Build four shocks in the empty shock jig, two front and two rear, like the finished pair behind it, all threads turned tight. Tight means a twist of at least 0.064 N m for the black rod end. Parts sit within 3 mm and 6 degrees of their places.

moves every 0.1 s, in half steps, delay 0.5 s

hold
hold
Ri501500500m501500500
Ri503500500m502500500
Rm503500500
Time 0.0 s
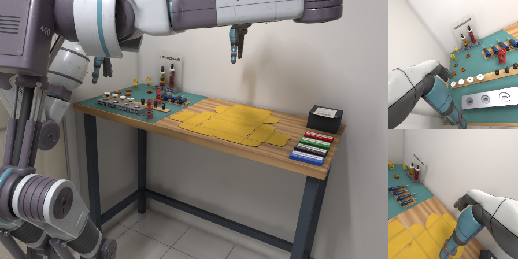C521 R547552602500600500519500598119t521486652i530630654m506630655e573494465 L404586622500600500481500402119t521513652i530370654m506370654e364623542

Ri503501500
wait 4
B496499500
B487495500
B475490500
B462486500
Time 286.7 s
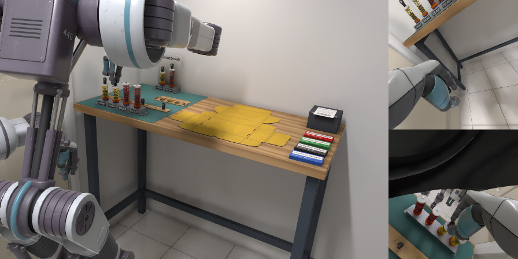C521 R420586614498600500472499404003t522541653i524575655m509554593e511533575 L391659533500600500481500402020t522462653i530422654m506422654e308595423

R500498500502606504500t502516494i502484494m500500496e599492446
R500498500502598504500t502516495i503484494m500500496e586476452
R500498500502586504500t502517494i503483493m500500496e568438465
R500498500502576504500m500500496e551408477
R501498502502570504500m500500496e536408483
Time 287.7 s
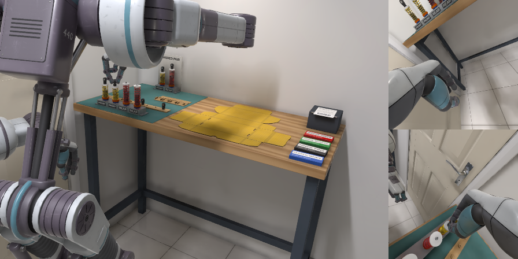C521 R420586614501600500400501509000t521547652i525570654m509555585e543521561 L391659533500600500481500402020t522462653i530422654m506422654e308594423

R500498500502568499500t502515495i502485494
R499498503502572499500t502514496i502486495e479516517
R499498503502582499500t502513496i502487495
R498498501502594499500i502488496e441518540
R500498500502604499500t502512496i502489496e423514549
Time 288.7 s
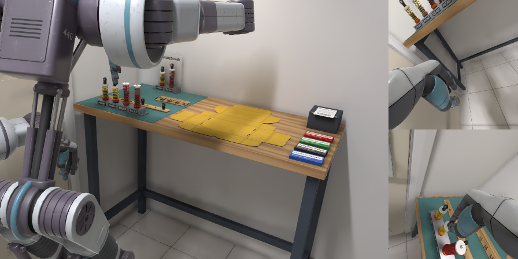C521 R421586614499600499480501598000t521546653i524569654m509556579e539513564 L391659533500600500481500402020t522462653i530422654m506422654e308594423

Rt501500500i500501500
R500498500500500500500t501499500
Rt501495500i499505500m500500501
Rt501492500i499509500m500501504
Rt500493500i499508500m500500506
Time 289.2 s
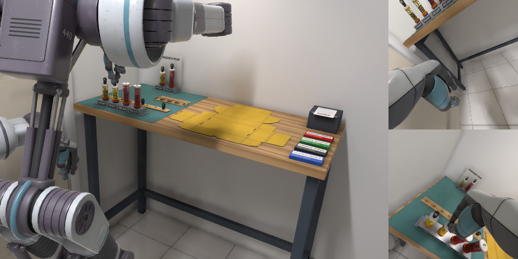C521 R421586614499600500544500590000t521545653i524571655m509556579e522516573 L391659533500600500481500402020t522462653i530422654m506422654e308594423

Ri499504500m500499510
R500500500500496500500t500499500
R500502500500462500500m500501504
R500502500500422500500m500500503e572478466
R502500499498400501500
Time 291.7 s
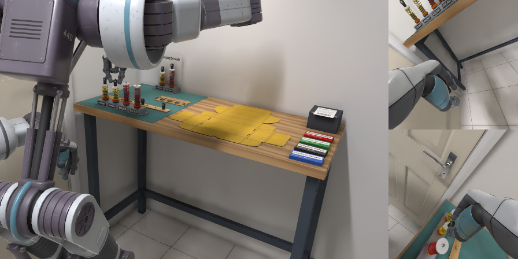C521 R420586614500600500406500533011t522536653i523580655m509555593e545505560 L391659533500600500481500402020t522462653i530422654m506422654e308595423

R497502497497400499500e411518547
R497500499497398499500t500505499i501495499m500499499
R500498500499398498500t500501500i500499500m500499500e401490547
R499500498500398496500t499503500i500496500
R499498498500420496500t499502501
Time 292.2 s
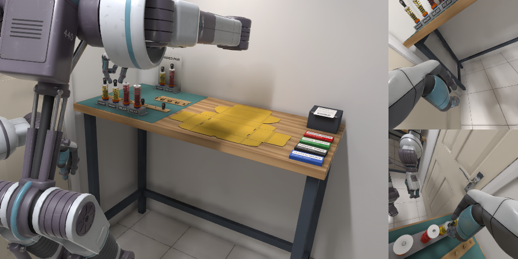C521 R421586614499600501406500467011t522536653i523579655m509555593e538526564 L391659533500600500481500402020t522462653i530422654m506422654e308595423

R497498499500460496500t500503500i501496500
R500500500500514496500t500504500i500496500e504492498
R503500501500568496500t500505500i500496500
R505500502499602498500i500496500e591506463
R504502500500614500500t500501500i500499500
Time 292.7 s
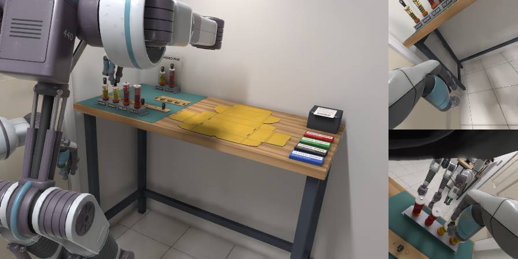C521 R420586613498600500469499405006t521539653i524577655m509554593e515528575 L391659533500600500481500402020t522462653i530422654m506422654e308595423

R501498502501610502500t501507498i501492498m500500498e605494450
R500500500501604502500t503514495i503486495m500499496
R500498500502596504500t503517494i503484494e580476454
R500498500502584504500t502517494i503484494m500500496
R500498500502576504500i502484494m500500496
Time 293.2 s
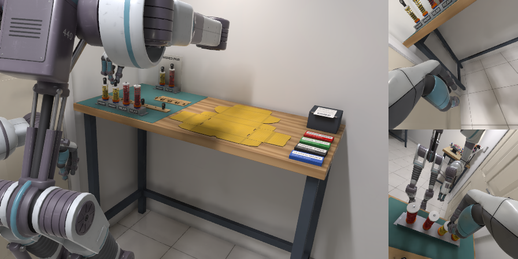C521 R420586614501600500432500426000t521543653i524572655m509554593e520529573 L391659533500600500481500402020t522462653i530422654m506422654e308594423

R500498500501572502500t501518494i502483493m500500496e537458478
R502498499503568501500t501517494m500500496
R500498500503566501500m500500496e519484488
R500498500503566501500
R500498500501568502500t502516495i503484494m500500496
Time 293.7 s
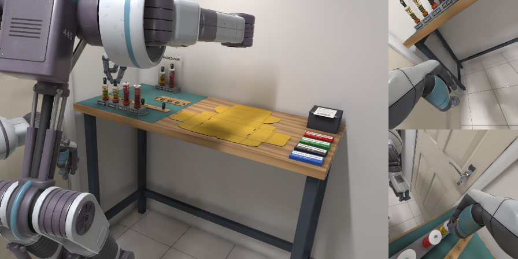C521 R420586614501600499400501503000t522546652i525569654m509553588e541524562 L391659533500600500481500402020t522462653i530422654m506422654e308594423

R500496500503572501500
R500498500502574499500
R498498501502580499500t501515495i502485495m500502499e466516523
R498498501502592499500
R498498501504602498500t500513496i502486495m500502499e428516547
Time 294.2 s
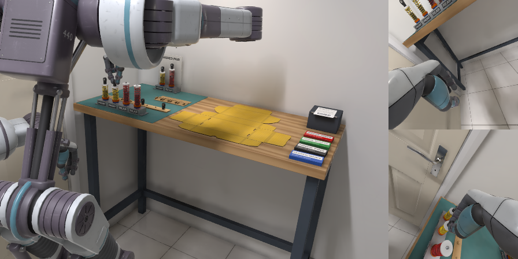C521 R421586614500600499420501560000t522546652i525569654m509553582e547518558 L391659533500600500481500402020t522462653i530422654m506422654e308595423

R497498499504608498500t500512496i502487495
R497498499501604497500t500508498i501492497e400522552
R497498499501572497500t500503499i500498499
R498496501503538497500t501500500i500501500m500499501
R502498499501516497500t501500500
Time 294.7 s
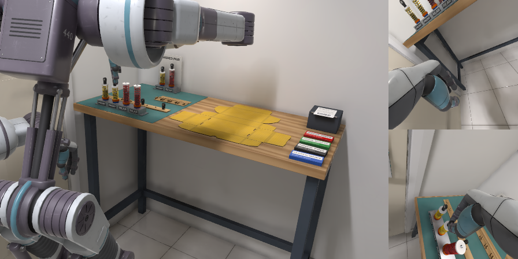C521 R421586614499600499482501598000t522546653i524569655m509555579e541522562 L391659533500600500481500402020t522462653i530422654m506422654e308594423

Rt501500500
Rt501499500i500501500
Rt500497500i499503500
Rt500492500i499508500m500500502
Rt500491500i499508500m500500505
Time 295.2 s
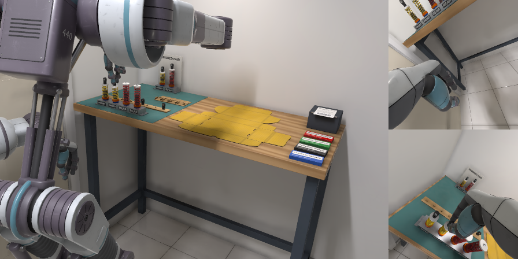C521 R421586614499600500544501590000t522544653i524571655m509555579e524528571 L391659533500600500481500402020t522462653i530422654m506422654e308595423

Rt500495500
Ri500502500m500500509
R498500501500492500500
R498500501500458500500m499500506e537482485
R500500500500422500500
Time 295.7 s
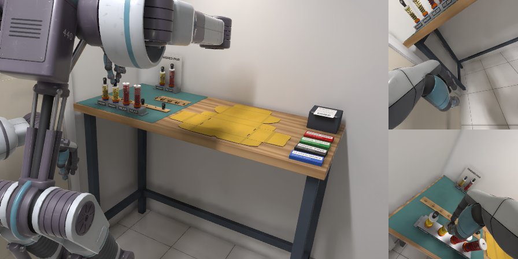C521 R421586614499600500545500589006t522539653i524576655m509555581e522528572 L391659533500600500481500402020t522462653i530422654m506422654e308594423

R502498499500402500500m500500502e589472454
R504498498501398502500m500500502
R502498499499404503500e576478454
R500500500499408503500
R496498502500416504500e541464472
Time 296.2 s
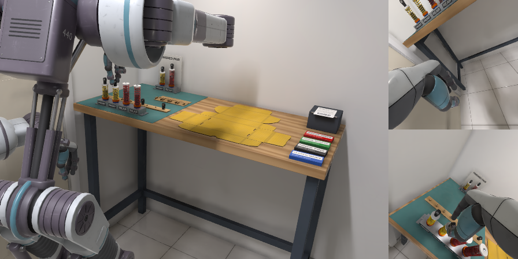C521 R421586615500600499526500596011t522536653i523580655m509555591e525526571 L391659533500600500481500402020t522462653i530422654m506422654e308594423

R499500503500426504500e524458484
R501496502499430503500
R500500500497432503500
R498498501497436503500
R498500501499436503500
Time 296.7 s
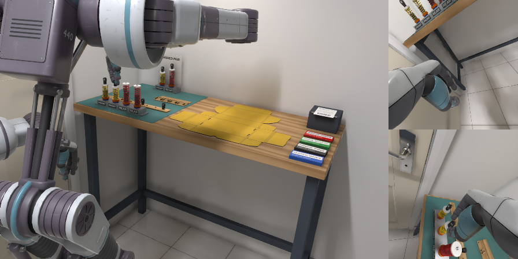C521 R421586614502600500443501582011t522536653i524580655m508555593e544520560 L391659533500600500481500402020t522462653i530422654m506422654e308595423

R498500501498432501500e482572509
R498500501498428501500e468616511
R499502498498422501500e448628515
R499500498497414499500
R497502499499404498500
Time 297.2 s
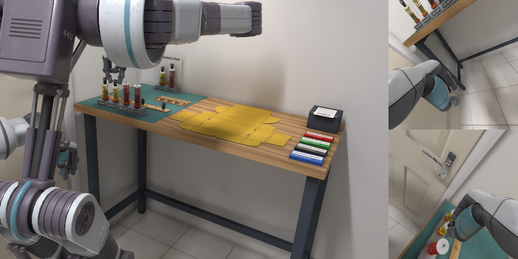C521 R420586614500600500406500534011t522536653i524580655m508555593e546514559 L391659533500600500481500402020t522462653i530422654m506422654e308595423

R496500500499398498500
R497500497499402498500
R497496499498436496500
R500498500498474496500
hold
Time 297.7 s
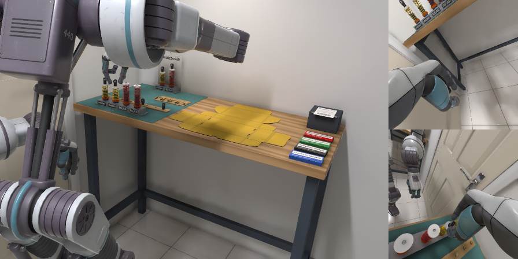C521 R421586614499600500407499464011t522536653i524580655m508555593e537537563 L391659533500600500481500402020t522462653i530422654m506422654e308595423

R502500499
hold
hold
hold
hold
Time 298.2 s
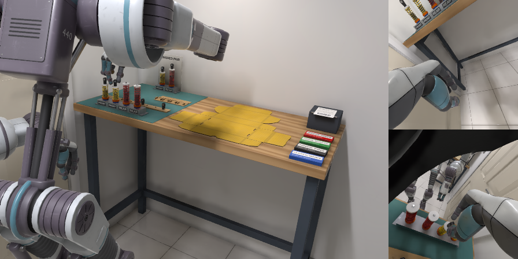C521 R420586614499600500441500420011t522536653i524580655m508555593e520538571 L391659533500600500481500402020t522462653i530422654m506422654e308594423

R502500499500454500500t500501500i500499500e460486519
R502498499500414500500t500505500i500495500e428466534
R496498502499432498500
R496500502499474498500t499505500i500495500e475480513
Rt500504500i501495500
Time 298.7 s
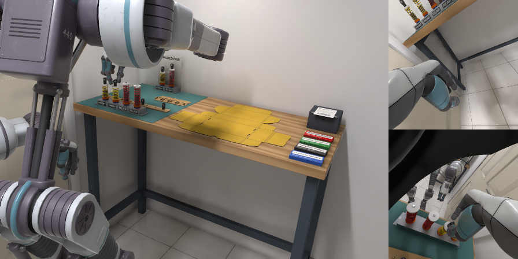C521 R420586614500600500440500420011t522536653i524580655m508555593e519537571 L391659533500600500481500402020t522462653i530422654m506422654e308594423

R504498500500508500500t500504500i501495500
R502500499500546500500t500504500e540492488
R498500501500586500500t500505499i500495499m500500499
R501500502500608500500t501511496i502489496m500500496
R503502501501614502500t502515495i502485494
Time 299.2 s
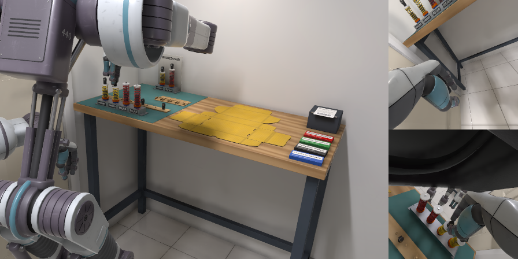C521 R420586614500600500478500402003t521541653i524575655m508555593e509533576 L391659533500600500481500402020t522462653i530422654m506422654e308594423

R503498501502612504500t502512496i502487495m500500496
R502498499502606504500t502515495i502486495m500500496e597484447
R500498500502592504500t502516495i502485495m500500496e580434463
R500498500502580504500m500500496e557404476
R503498501502572504500t502515495m500500496
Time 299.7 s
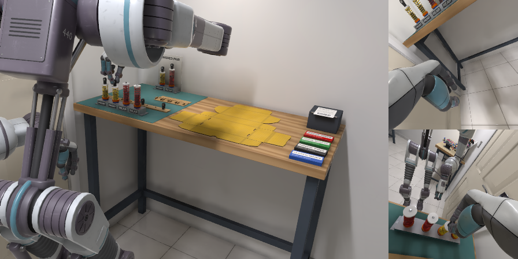C521 R420586614501600500425501433000t521545653i525570655m508555591e522533571 L391659533500600500481500402020t522462653i530422654m506422654e308594423

R503498501502568504500t502513496i502487495m500500496e529438481
R502500499501564502500t502511497i502489496m500500496e515438489
R502500499502562499500t502510497i502491496m500500496
R499500498502562499500t501508497i501492497m500501497
R500500500503566501500t501508498i501493498
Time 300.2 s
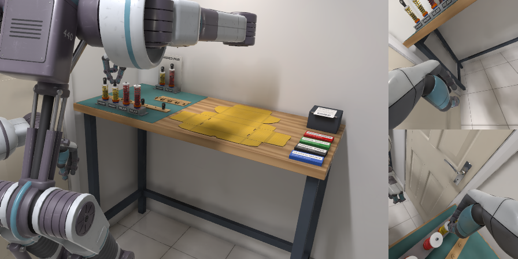C521 R420586614501600499401501513000t521546653i524569655m508555585e543522561 L391659533500600500481500402020t522462653i530422654m506422654e308595423

R501498502503570501500t501510497i501490497e490512508
R501498502502574499500t502513496i502487495
R500498500502582499500t502512496i502488495e461516527
R498498501502594499500i502489496
R498498501502604499500e421518550
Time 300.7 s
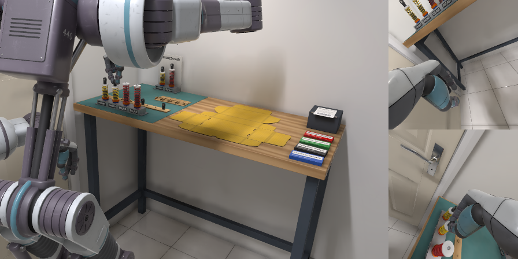C521 R421586614500600499424501565000t521546653i525569654m509555579e546510559 L391659533500600500481500402020t522462653i530422654m506422654e308594423

R497502499501610497500t502513496i502487496
R500498500502592495500t501507498i501493498e407518547
R499498498502558495500t500499500i500499500
R500498500500526496500i500501500
R500500500501510497500t500499500
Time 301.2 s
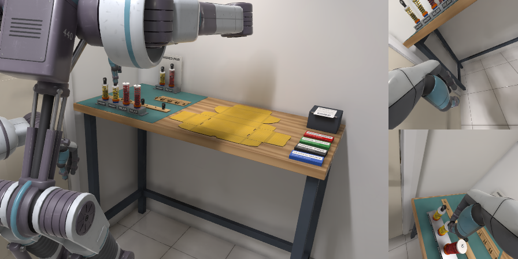C521 R421586614498600499489501599000t521546653i525569654m508556579e539515564 L391659533500600500481500402020t522462653i530422654m506422654e308594423

Ri500501500
Rt501499500i500501500
Rt500495500i499505499m500500501
Rt501492500i499509499m500500502
Rt500493500i499508500m500499509
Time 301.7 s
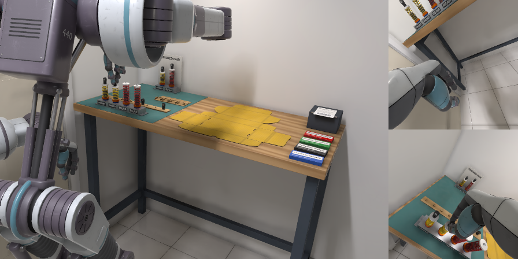C521 R421586614499600500545501590000t521544653i524571655m508556579e523520573 L391659533500600500481500402020t522462653i530422654m506422654e308594423

R502500499t500496500m500499506
R502500499500492500500t500499500m500499509
R500500500498460501500m500500506e539482484
R498500501498424501500m500500506
R502498499500404500500e589476454
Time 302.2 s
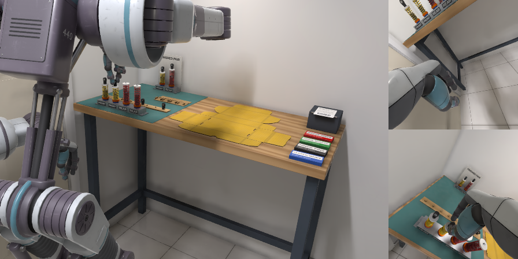C521 R421586614500600500545500589008t521538653i524577654m509556580e522520573 L391659533500600500481500402020t522462653i530422654m506422654e308594423

R504498498501400502500m500500502
R502498499499404503500e575480452
R500500500499410503500
R499498503500438504500
R499500503500474504500
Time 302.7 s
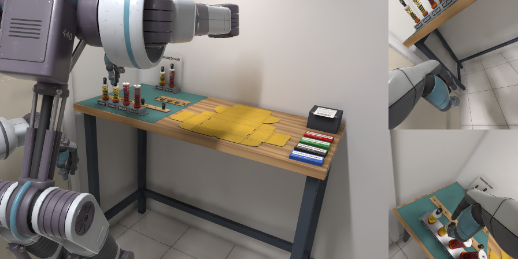C521 R420586614501600499510501600011t521536653i523580655m509554591e529517570 L391659533500600500481500402020t522462653i530422654m506422654e308595423

hold
R500500500
hold
hold
R500502500500474500500e504470498
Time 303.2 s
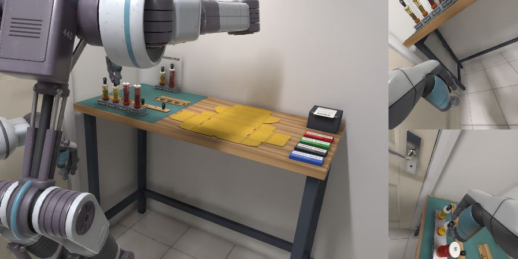C521 R421586614500600500442500582011t521536653i523580655m509554593e544512560 L391659533500600500481500402020t522462653i530422654m506422654e308594423

R501502497499448498500
R502500499500438500500e506464493
R500498500498440501500
R499498503499442503500
R498502501498442501500e496536506
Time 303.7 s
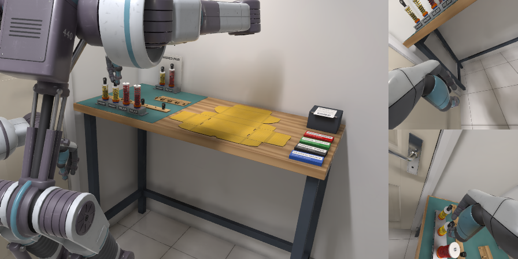C521 R421586614500600500441500580011t521536653i523580655m509554593e545512560 L391659533500600500481500402020t522462653i530422654m506422654e308594423

R498500501498440501500e494576507
R498500501498434501500e484616509
R498500501498426501500e466632512
R499502498497418499500e441626520
R497502499499408498500
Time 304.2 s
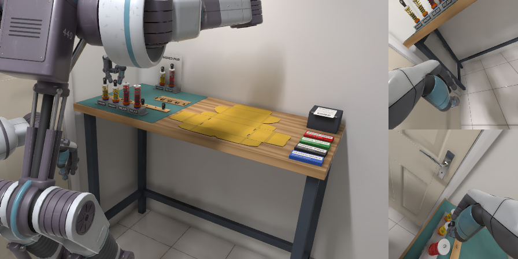C521 R420586614500600500408500538011t521536653i523580655m509554593e545506559 L391659533500600500481500402020t522462653i530422654m506422654e308594423

R497502499499400498500t500502500i500498500
R497498499499394498500t500503499i500497499
R497500499498394496500t500499500i499500500
R497500499498394496500t500502500i500498500e397478549
R499498498498410496500t500502501i500498501e417458541
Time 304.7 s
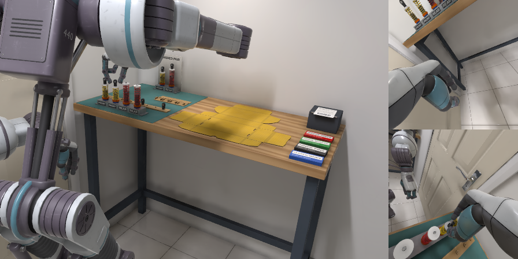C521 R421586614499600500404499473011t522536653i523580655m509554593e539533562 L391659533500600500481500402020t522462653i530422654m506422654e308595423

R499498498500450496500i501496500
R500498500500502496500t500504500i501496500e496474506
R503502501500558496500t500505500i501495500e546490485
R503500503501596497500t500505500i500496500
R504500500500612500500t500504500i500496500
